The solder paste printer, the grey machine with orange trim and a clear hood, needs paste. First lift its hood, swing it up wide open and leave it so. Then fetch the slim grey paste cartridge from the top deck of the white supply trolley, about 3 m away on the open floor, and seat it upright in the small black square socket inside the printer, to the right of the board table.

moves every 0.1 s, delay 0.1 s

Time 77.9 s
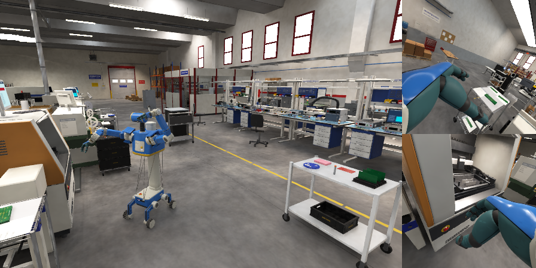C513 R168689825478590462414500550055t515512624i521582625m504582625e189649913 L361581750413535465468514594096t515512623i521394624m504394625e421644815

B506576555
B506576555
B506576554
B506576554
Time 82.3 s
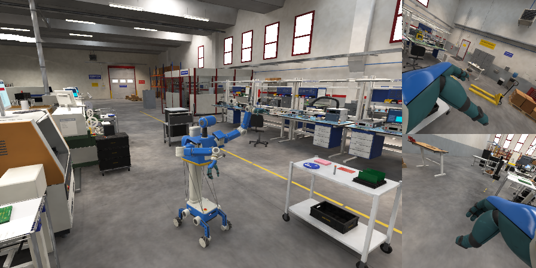C513 R542689656530590468426500433055t515512624i521582625m504582625e465649702 L672580818507535407401514497096t515512623i521394624m504394625e629644894

B569495578
B571495580
B573495583
B573495583
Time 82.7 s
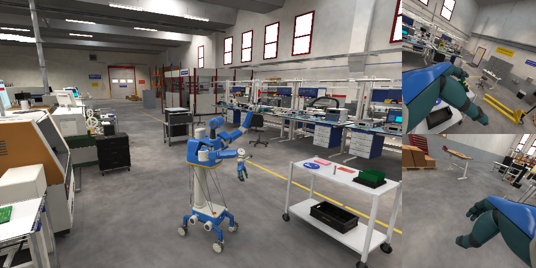C513 R606689649537590476444500417055t515512624i521582625m504582625e520649675 L693580837530535411405514474096t515512623i521394624m504394625e633644901

B574495584
B575495585
B575495584
B574496584
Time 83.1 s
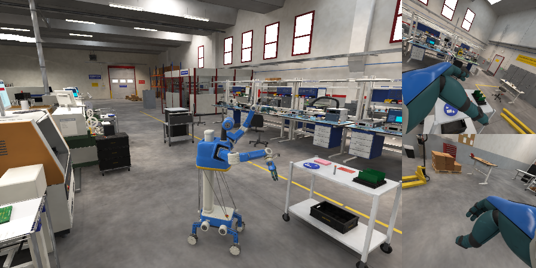C513 R672689657542590486467500406055t515512624i521582625m504582625e583649661 L709580861551535421414514451096t515512623i521394624m504394625e635644908

B573496583
B572495582
B570495579
B568495577
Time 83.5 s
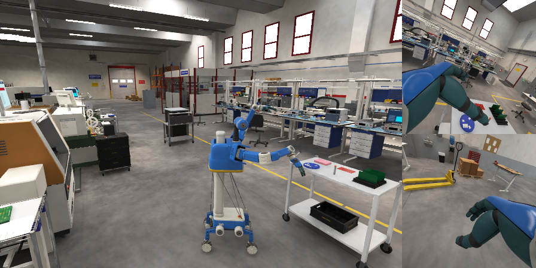C513 R733689682544590496491500400055t515512624i521582625m504582625e645649663 L719581889569535436429514431096t515512623i521394624m504394625e635644916

B566495574
B563495571
B559496568
B557496565
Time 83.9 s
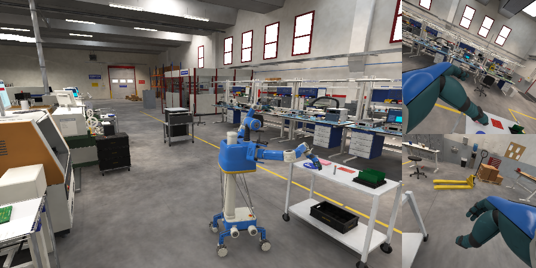C513 R780689715543590506513500401055t515512624i521582625m504582625e698649678 L722581914581535453445514417096t515512623i521394624m504394625e634644922

B553495560
B548495555
B544496550
B540496545
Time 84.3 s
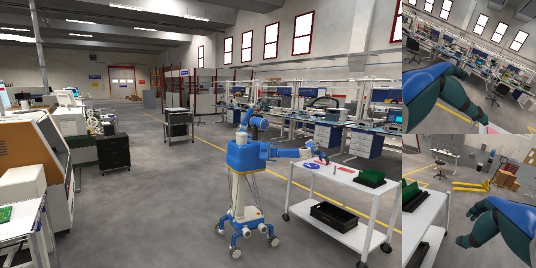C513 R811689748542590513529500404055t515512624i521582625m504582625e736649697 L720581934588535467460514409096t515512623i521394624m504394625e632644927

B535496540
B530497534
B525498528
B520498522
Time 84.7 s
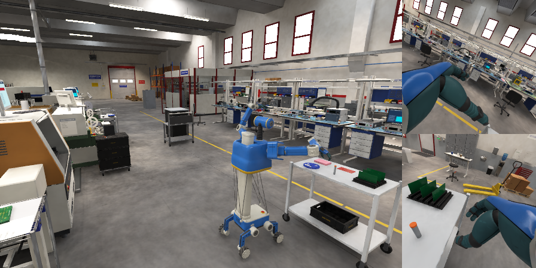C513 R827689771540590517539500408055t515512624i521582625m504582625e759649712 L717581947591535476470514406096t515512623i521394624m504394625e631644930

B514498517
B508499511
B503499504
hold
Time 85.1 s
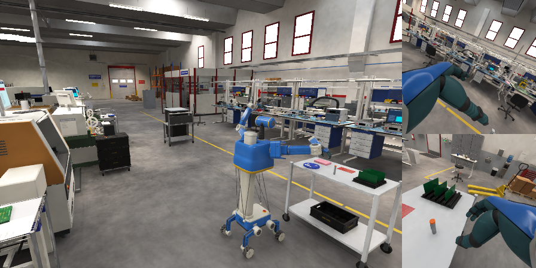C513 R832689779540590518542500409055t515512624i521582625m504582625e765649718 L716581951591535479473514405096t515512623i521394624m504394625e630644931

hold
hold
hold
hold
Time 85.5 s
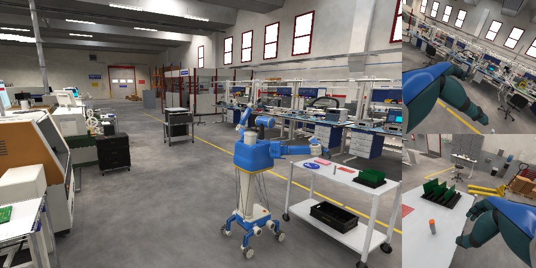C513 R832689778540590519542500409055t515512624i521582625m504582625e765649717 L716581950591535479473514405096t515512623i521394624m504394625e630644931

hold
hold
R505504500500501500500t500501500
R514510503500502500500t501508500i500496500m500498500
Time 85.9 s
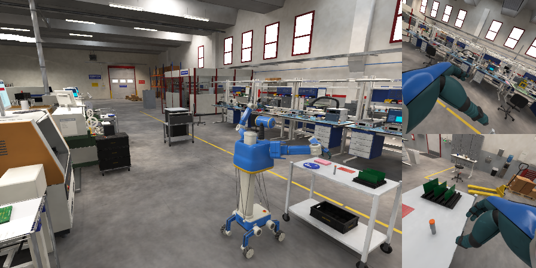C513 R832689778540590518542500409055t515512624i521582625m504582625e765650718 L715581950591535479473514405096t515512623i521394624m504394625e630644931

R525518506500503500500t500503500m500497500
R533524508500504500500t501509499i499494499
R539529509500505500500t499500500i500499500m501500500
R542531509500505500500t500498500m500499500
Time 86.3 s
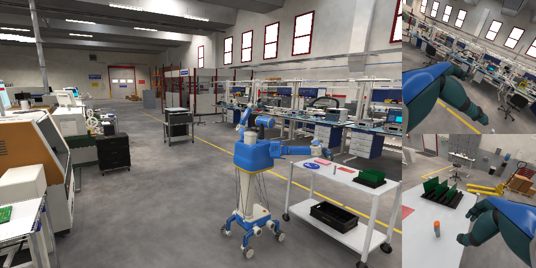C513 R844699781540590516537500407044t516519624i521577625m504579625e771655727 L716581950591535479473514405096t515512623i521394624m504394625e630644931

R539529509500505499500
R533525508500504499500e512514533
R524517505500503499500
R515510503501502499500
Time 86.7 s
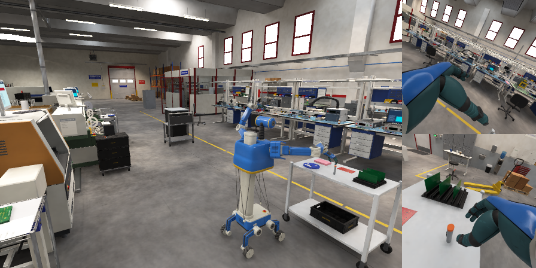C513 R858709785541590514532500405048t515515624i521578625m504578625e776661739 L716581950591535479473514405096t515512623i521394624m504394625e630644931

R507503501
R502500499
hold
hold
hold
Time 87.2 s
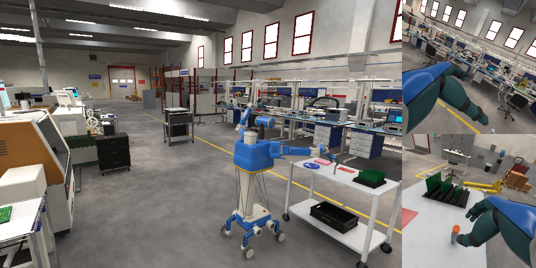C513 R860710785542590514531500405048t515515624i521578625m504578625e776662740 L715581950591535479473514405096t515512623i521394624m504394625e630644931

R503507501t500505500i500495500m500495500
R507515502
R509521502i500495500
R510521502t500504500i500495500m500496500
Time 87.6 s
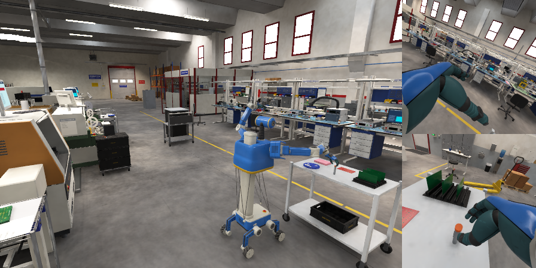C513 R863716786542590514531500405039t515520624i521573625m504574625e777665743 L715581950591535479473514405096t515512623i521394624m504394625e630644931

R508519502m500496500
R506514502t500503500
R503508501t500503500i500497500m500499500
Rt500502500i499500500
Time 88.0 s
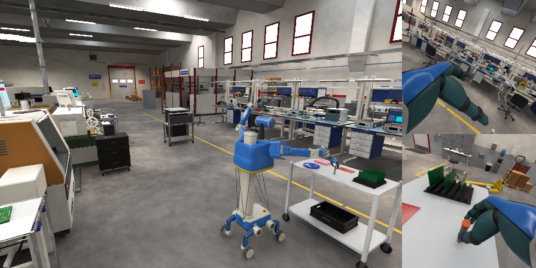C513 R865722787542590514531500405032t516523624i521569625m504570625e777669747 L716581950591535479473514405096t515512623i521394624m504394625e630644931

Rt500503499i500498499m500499500
Rt499504500i500495500m500496500
Ri500496500
Ri500496500m500496500
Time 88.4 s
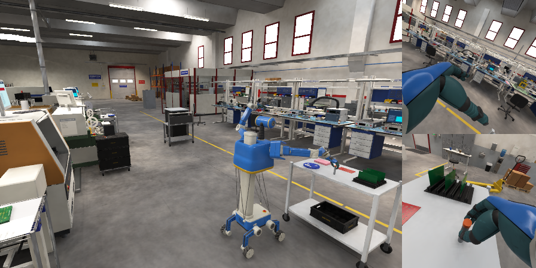C513 R865722787542590514531500405024t515527624i521565625m504567625e777669747 L715581950591535479473514405096t515512623i521394624m504394625e630644931

Rt500503500i500495500m500496500
Rt500504500m500496500
Rt500504500i500496500m500496500
Rt500504500i500495500m500496500
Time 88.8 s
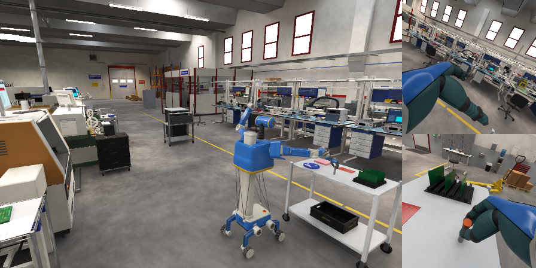C513 R865722787542590514531500405016t515530624i521561625m504562625e777669747 L716581950591535479473514405096t515512623i521394624m504394625e630644931

Rt500499500i500499500m500496500
Rm500496500
Rm500495500
Rt501505499i500496499m501500500
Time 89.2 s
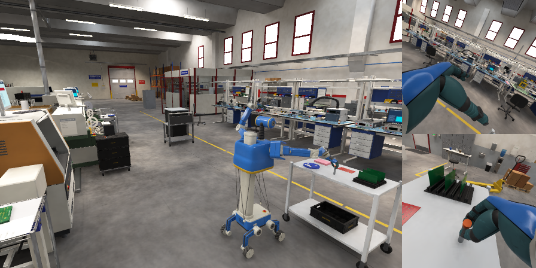C513 R865722787542590514531500405015t515528624i521560626m504558625e777669747 L715581950591535479473514405096t515512623i521394624m504394625e630644931

Rt501511498i500493498m500500499
Rt501512497
Ri499494498m500498498
Rt501509498i499493498m500497499
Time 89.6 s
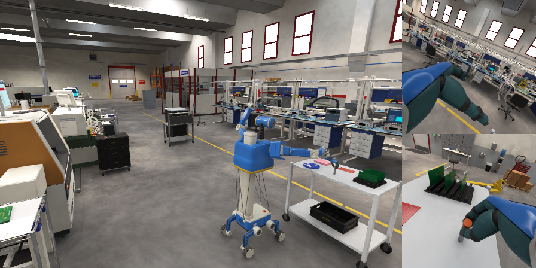C513 R865722787542590514531500405012t515532624i522559625m504559625e777669747 L716581950591535479473514405096t515512623i521394624m504394625e630644931

hold
hold
R499491499
R499481499
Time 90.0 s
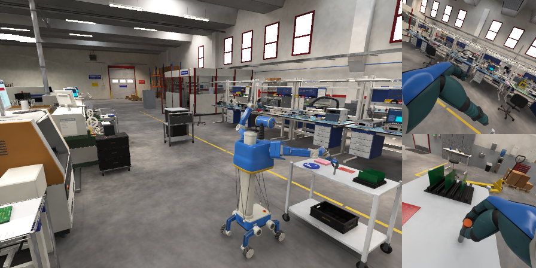C513 R865722787542590514531500405012t515531624i521558626m504559625e777669747 L716581950591535479473514405096t515512623i521394624m504394625e630644931

R498468498
R494460497e500480496
R485454494500499500500
R473455491500498500500
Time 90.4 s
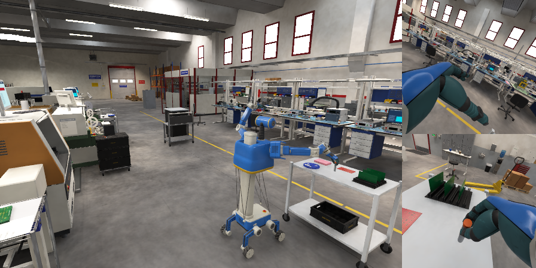C513 R863708786542590514531500405012t515531624i521558626m504559625e777662743 L716581950591535479473514405096t515512623i521394624m504394625e630644931

R463461488500496500500t501511497i499492497m501497499
R456468486500496500500t501512496i499491497m501496498
R453472484500496501500t502513496
R453474484500496501500e482483464
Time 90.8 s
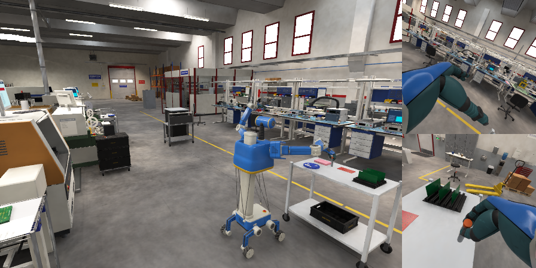C513 R848695781541590516536500407012t515532624i521558625m504559625e772655728 L715581950591535479473514405096t515512623i521394624m504394625e630644931

R458477486500496501500e483483470
R464480489500496500500e485486477
R474485492e489491484
R483490495500498501500
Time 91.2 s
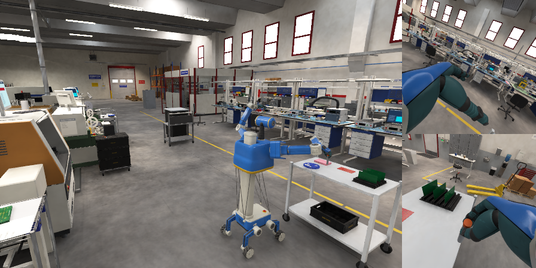C513 R833687777541589518541500409012t515532624i521558626m504559625e765649718 L715581950591535479473514405096t515512623i521394624m504394625e630644931

R492495497t501510497i500492497m500497499
Rt501508498i500493498
R499499499
Rt501509498
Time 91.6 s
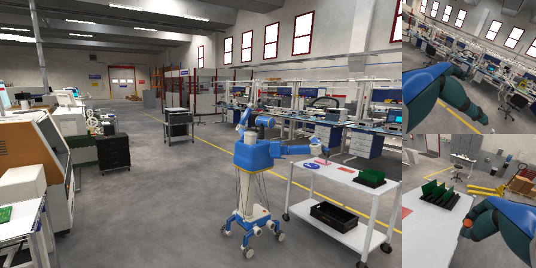C513 R832686776540590518542500409012t515531624i522558626m504559625e764648716 L716581950591535479473514405096t515512623i521394624m504394625e630644931

hold
hold
hold
R499499500
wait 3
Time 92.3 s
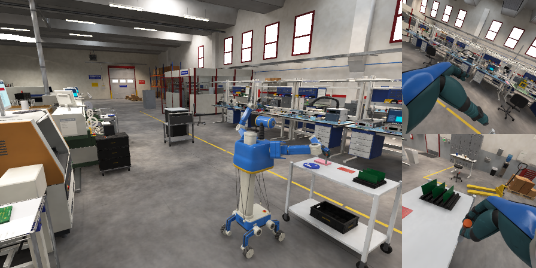C513 R831686776540590518541500409012t515531624i522558626m504559625e764648716 L716581950591535479473514405096t515512623i521394624m504394625e630644931

B500501501
B501504505
B503509512
B504515518
B505521524
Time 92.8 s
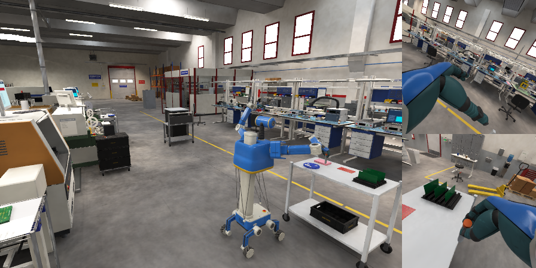C513 R832686782539590520544501410012t515531624i522558626m504559625e766648724 L712580953592535482476514404096t515512623i521394624m504394625e625644934

B506525530
B508530535
B508534541
B509539546
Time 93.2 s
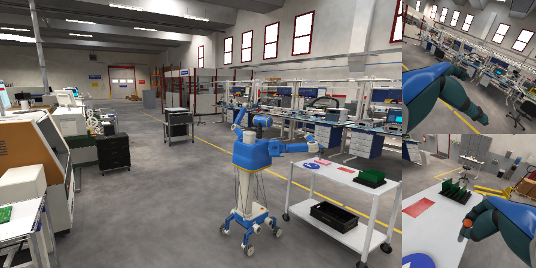C513 R828686811537590523552501415012t515531624i522558626m504559625e769648748 L693580970593535490485514402096t515512623i521394624m504394625e607644942

B510542552
B511546556
B511550561
B512555565
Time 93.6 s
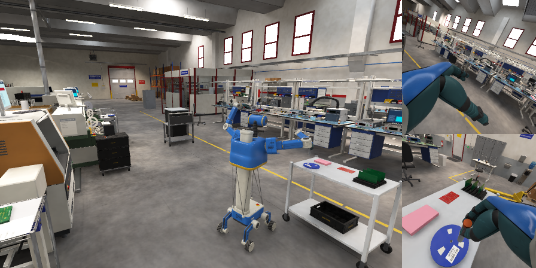C513 R818686858533590529565501424012t515531624i522558626m504559625e769648788 L659580993594535506501514401096t515512623i521394624m504394625e576644952

B512557569
R496497501500500499500 B512560572
B513563575
B514566579
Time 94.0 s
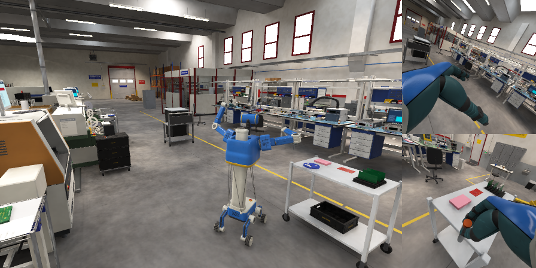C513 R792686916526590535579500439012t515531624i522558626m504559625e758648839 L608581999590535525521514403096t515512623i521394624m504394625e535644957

Rt502509497m500498499 B514567581
B513569583
B514570584
B514571585
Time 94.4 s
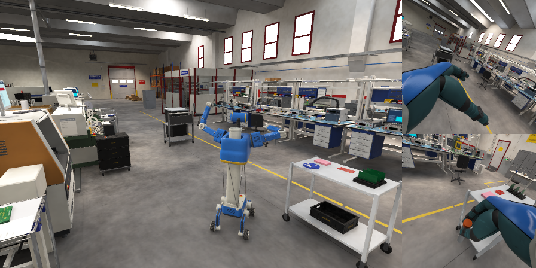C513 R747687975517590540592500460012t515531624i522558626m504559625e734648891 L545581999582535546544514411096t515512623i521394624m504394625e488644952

B514572586
B514571585
B514571585
R500497497 B514572586
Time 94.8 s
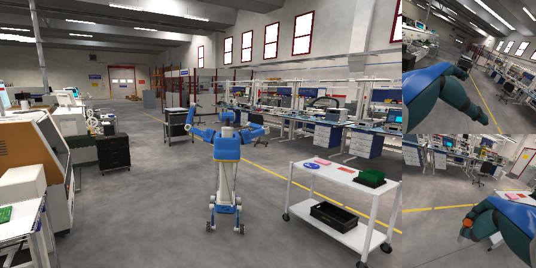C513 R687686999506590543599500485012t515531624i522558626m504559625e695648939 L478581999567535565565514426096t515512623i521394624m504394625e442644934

B514570584
B514568582
B513566580
B513565578
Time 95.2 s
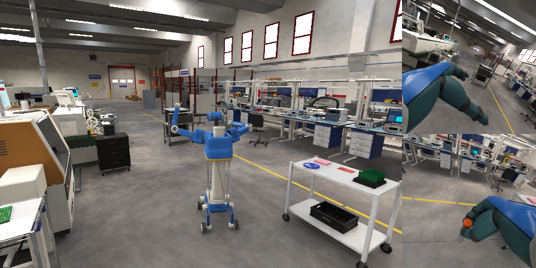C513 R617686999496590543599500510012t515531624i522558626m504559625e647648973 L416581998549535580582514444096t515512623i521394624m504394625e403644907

B513562575
B512559570
B512557568
B511553564
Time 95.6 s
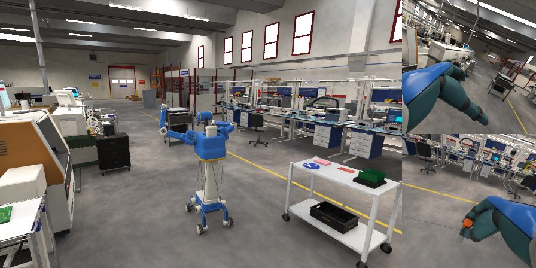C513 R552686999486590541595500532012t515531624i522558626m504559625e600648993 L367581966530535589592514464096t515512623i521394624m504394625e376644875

B511549560
B510545555
B510541550
B509537545
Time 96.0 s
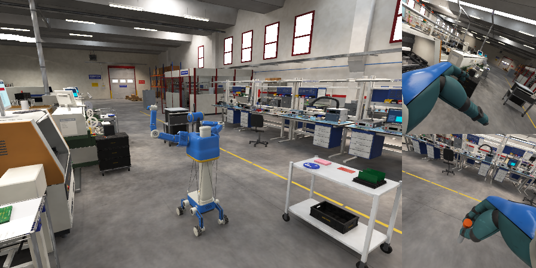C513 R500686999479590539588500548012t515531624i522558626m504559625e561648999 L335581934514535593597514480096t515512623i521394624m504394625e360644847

B508532539
B506528533
B505523527
B505518522
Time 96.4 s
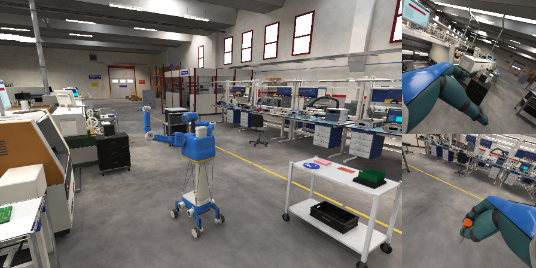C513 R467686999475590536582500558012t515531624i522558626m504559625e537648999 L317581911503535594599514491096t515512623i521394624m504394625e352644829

B504512516
B502507510
hold
B502500502
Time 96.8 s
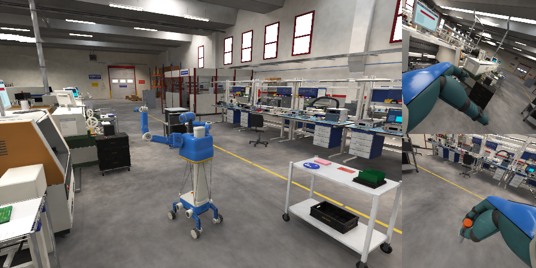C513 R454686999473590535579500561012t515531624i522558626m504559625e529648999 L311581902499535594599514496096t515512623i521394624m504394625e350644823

Rt502508498i499492497 B506498504
B511496508
B515495511
B518494514
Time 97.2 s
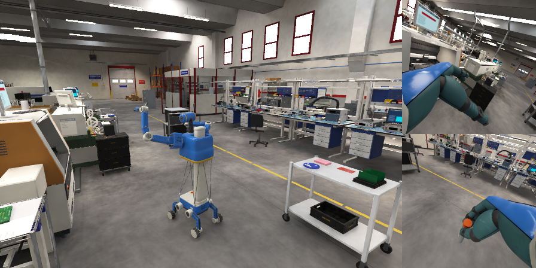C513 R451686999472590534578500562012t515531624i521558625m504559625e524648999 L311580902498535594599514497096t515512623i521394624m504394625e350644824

B522493518
B526491521
B531490524
B535489527
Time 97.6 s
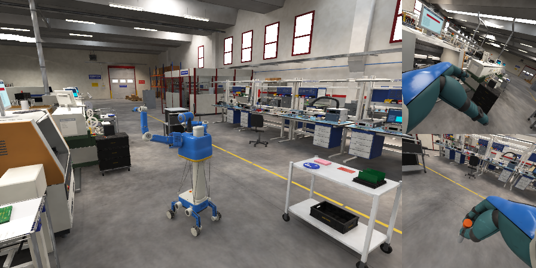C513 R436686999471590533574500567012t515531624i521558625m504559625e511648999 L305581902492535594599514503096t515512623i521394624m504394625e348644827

B538488530
B541487533
B544486535
B548485538
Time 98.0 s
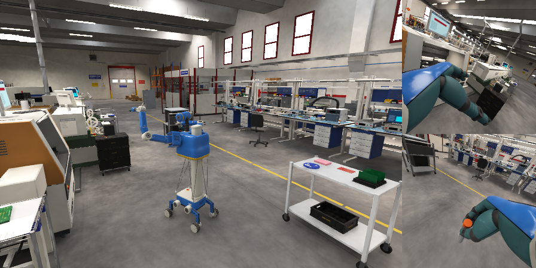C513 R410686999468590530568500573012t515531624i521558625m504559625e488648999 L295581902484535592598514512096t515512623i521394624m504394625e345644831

B551484540
B553484542
B556483545
B559482547
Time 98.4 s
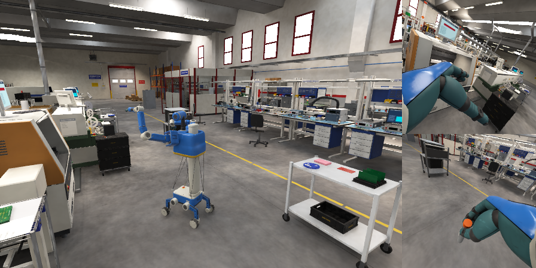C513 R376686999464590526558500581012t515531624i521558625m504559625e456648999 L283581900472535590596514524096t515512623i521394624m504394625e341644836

B562481549
B564481550
B566481551
B568480553
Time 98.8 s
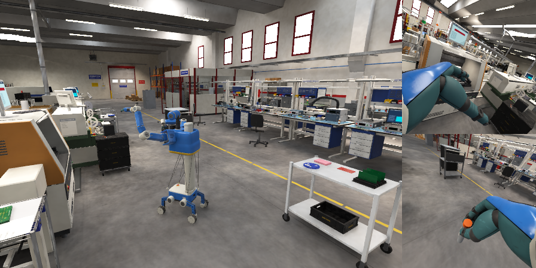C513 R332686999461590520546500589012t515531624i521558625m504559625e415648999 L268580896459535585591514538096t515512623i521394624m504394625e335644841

B568480554
B570479556
B572479557
Rt501508498 B572479557
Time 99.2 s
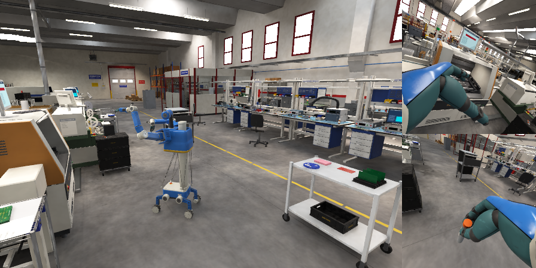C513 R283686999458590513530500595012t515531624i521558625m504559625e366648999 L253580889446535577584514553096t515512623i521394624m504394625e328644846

B573479557
B574478558
B574479558
B573479557
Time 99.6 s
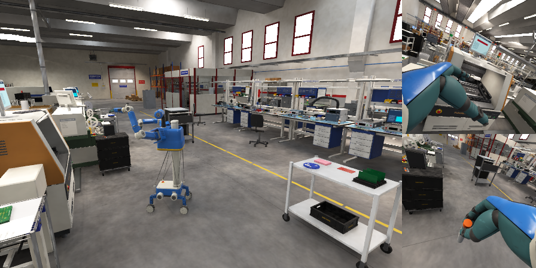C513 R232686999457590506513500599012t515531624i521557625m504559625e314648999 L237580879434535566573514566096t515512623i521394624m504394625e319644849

B573479557
B572479557
B571479557
B569479555
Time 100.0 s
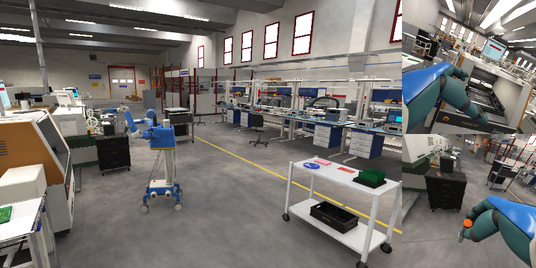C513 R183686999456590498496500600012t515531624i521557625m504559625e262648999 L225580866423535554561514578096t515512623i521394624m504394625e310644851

B569480554
B567481553
B565481552
B563481550
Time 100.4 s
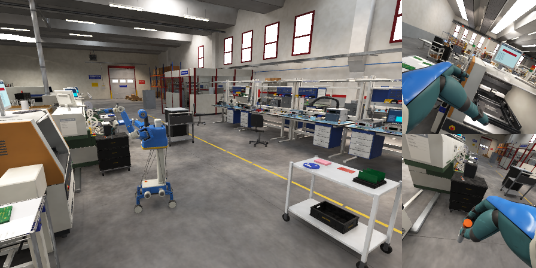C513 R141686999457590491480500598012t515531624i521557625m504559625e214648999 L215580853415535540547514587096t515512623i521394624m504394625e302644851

B561481548
B559482546
B556483544
B553484542
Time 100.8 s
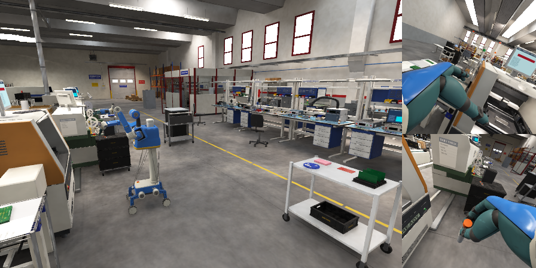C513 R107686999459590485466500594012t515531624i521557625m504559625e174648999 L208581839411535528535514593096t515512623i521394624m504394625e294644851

B550484540
B547485537
B544486535
B541488532
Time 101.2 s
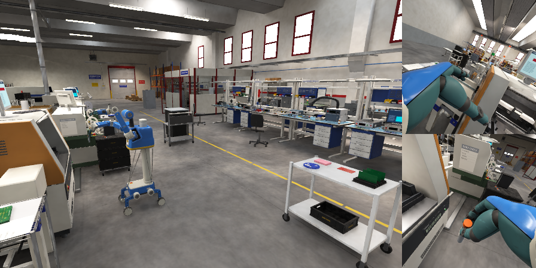C513 R082686997461590480455500589012t515531624i521557625m504559625e144648999 L204581827408535517523514596096t515512623i521394624m504394625e289644849

B537489530
B534489527
B530490524
B525492520
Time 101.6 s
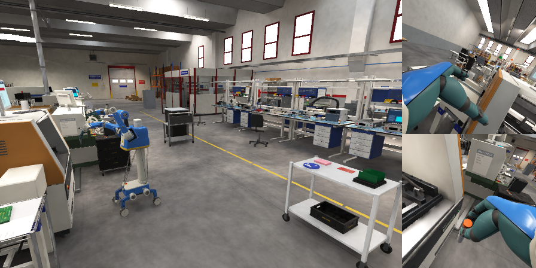C513 R066686976463590477448500585012t515531624i521557625m504559625e123648999 L202581818407535509515514598096t515512623i521394624m504394625e284644848

B521493517
B518494514
B514495511
B509497508
